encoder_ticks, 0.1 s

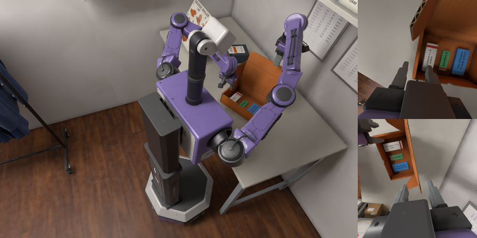R joints 110 -6 105 38 -38 -139 -6, 587 22 347, 10 2 -99, 96 25 11, 49. L joints 124 49 58 132 -71 -86 120, 428 164 123, 30 7 -95, 25 -97 0, 45. Torso joints 700. Base. Camera -308 -458 1086, 30 48 -82, 86 -52 1
3299,1977,3244,2475,1616,468,1985,49,3456,2609,2704,3549,1240,1069,3411,45,700,0,0,2048

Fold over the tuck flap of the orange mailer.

3292,1981,3243,2486,1608,476,1983,49,3446,2604,2694,3556,1205,1076,3428,45,700,0,0,2048
